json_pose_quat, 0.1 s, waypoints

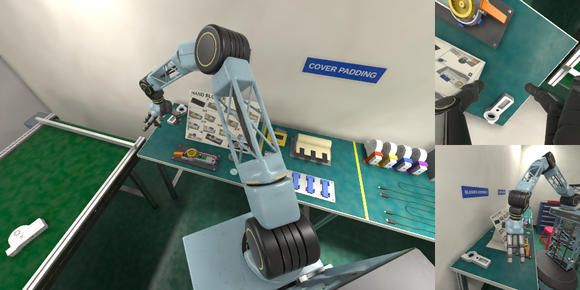R 832 192 950, 7 -6 -100, 19 98 -5, 85, tips 0 -62 176, 30 125 157, 0 47 178, -30 124 157. Camera 12 178 1715, 59 -21 -78, -33 -94 0
{"arm": {"position": [0.832, 0.192, 0.950], "rotation": [0.036, 0.097, 0.994, -0.026], "gripper": 0.085, "thumb": [0.000, -0.062, 0.176], "index": [0.030, 0.125, 0.157], "middle": [0.000, 0.047, 0.178], "ring": [-0.030, 0.124, 0.157]}}

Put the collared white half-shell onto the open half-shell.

{"arm": {"position": [0.864, 0.186, 0.947], "rotation": [0.050, 0.157, 0.986, -0.026], "gripper": 0.074, "thumb": [0.000, -0.054, 0.176], "index": [0.030, 0.123, 0.158], "middle": [0.000, 0.042, 0.178]}}
